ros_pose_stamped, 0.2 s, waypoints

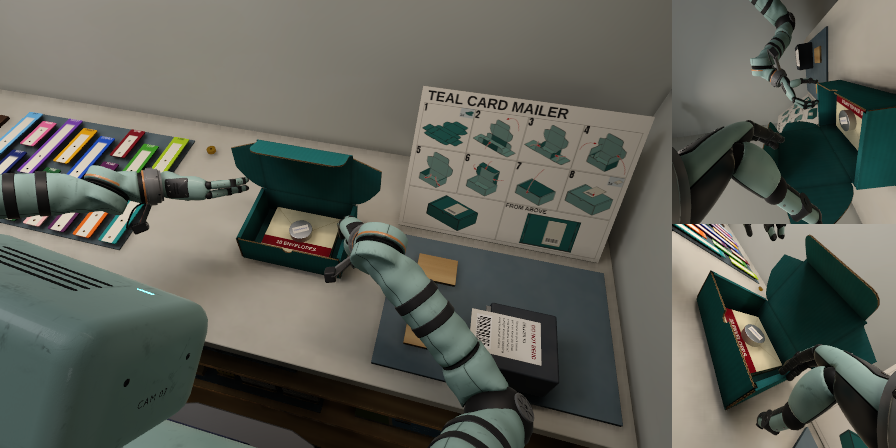R 525 -83 916, 13 8 -99, 86 49 15, 53, tips 12 6 105, 18 71 105, 3 73 105. L 543 169 1014, 79 -28 -54, 11 94 -33, 81, tips 13 11 103, 18 -89 104, 3 -90 105. Base. Camera 52 -203 1617, 59 18 -79, 26 -96 -2
right_pose: {position: {x: 0.5246, y: -0.0835, z: 0.9159}, orientation: {x: 0.500, y: 0.863, z: 0.065, w: 0.038}}
right_gripper: {position: 0.0533}
right_thumb: {thumb_x: 0.0123, thumb_y: 0.0061, thumb_z: 0.1046}
right_index: {index_x: 0.0180, index_y: 0.0710, index_z: 0.1052}
right_middle: {middle_x: 0.0033, middle_y: 0.0730, middle_z: 0.1048}
left_pose: {position: {x: 0.5427, y: 0.1692, z: 1.0136}, orientation: {x: -0.025, y: 0.877, z: -0.175, w: 0.447}}
left_gripper: {position: 0.0806}
left_thumb: {thumb_x: 0.0130, thumb_y: 0.0108, thumb_z: 0.1031}
left_index: {index_x: 0.0181, index_y: -0.0888, index_z: 0.1044}
left_middle: {middle_x: 0.0031, middle_y: -0.0896, middle_z: 0.1050}
base: {forward: 0.0000, left: 0.0000, turn_left: 0.000}

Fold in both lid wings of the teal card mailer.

right_pose: {position: {x: 0.5244, y: -0.0835, z: 0.9125}, orientation: {x: 0.500, y: 0.863, z: 0.062, w: 0.034}}
right_gripper: {position: 0.0526}
right_thumb: {thumb_x: 0.0124, thumb_y: 0.0064, thumb_z: 0.1046}
right_index: {index_x: 0.0175, index_y: 0.0705, index_z: 0.1048}
right_middle: {middle_x: 0.0032, middle_y: 0.0727, middle_z: 0.1051}
left_pose: {position: {x: 0.5436, y: 0.1775, z: 1.0130}, orientation: {x: 0.040, y: 0.875, z: -0.158, w: 0.456}}
left_thumb: {thumb_x: 0.0130, thumb_y: 0.0110, thumb_z: 0.1035}
left_index: {index_x: 0.0181, index_y: -0.0889, index_z: 0.1045}
left_middle: {middle_x: 0.0039, middle_y: -0.0888, middle_z: 0.1055}
base: {forward: -0.0001, left: 0.0000, turn_left: 0.000}
